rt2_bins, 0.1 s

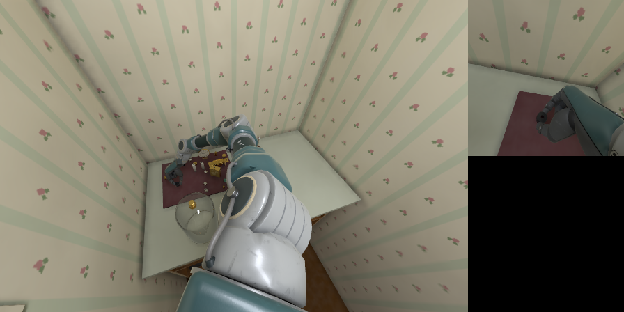R 494 -405 77, -20 30 -93, 94 33 -10, 9, tips 16 29 124, 15 61 125, 7 45 63, -10 42 56, -22 41 51. Base. Head -73 49. Camera 76 -82 790, 20 -63 -75, -95 -30 0

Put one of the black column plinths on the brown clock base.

0 121 119 131 125 136 116 255 128 128 128 128 128 128 128 128 128 128 128 128 128 128 128 128 128 128 128 128
